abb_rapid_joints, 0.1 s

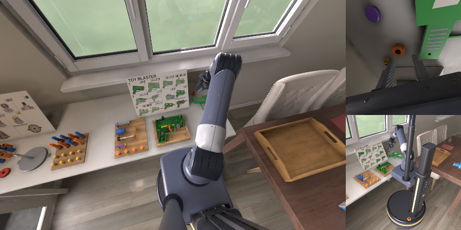R joints 28 66 55 23 57 42, 628 -218 825, 20 26 -94, -97 -11 -23, 38. Torso joints 507. Base. Head -13 58. Camera 9 137 1519, 52 -12 -85, -23 -97 0
MoveAbsJ [27.9,66.2,55.3,22.8,57.5,42.0], vmax, fine, tool0;
g_MoveTo 37.9;
Set_torso [507.4];
Set_base [0.0,0.0,0.0];
Set_head [-13.1,58.0];

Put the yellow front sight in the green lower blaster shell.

MoveAbsJ [25.5,71.6,47.2,22.9,58.8,50.5], vmax, fine, tool0;
Set_base [0.0,-0.1,0.0];
